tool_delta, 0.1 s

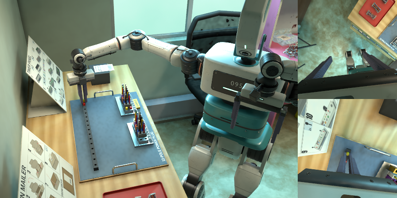R -324 989 1368, 0 100 0, 90 0 43, 10. L 371 721 830, 0 100 0, -86 0 51, 128. Base. Camera 1035, 1 58 81, 100 -2 0

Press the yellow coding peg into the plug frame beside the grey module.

R499500486500500500490 B500500500
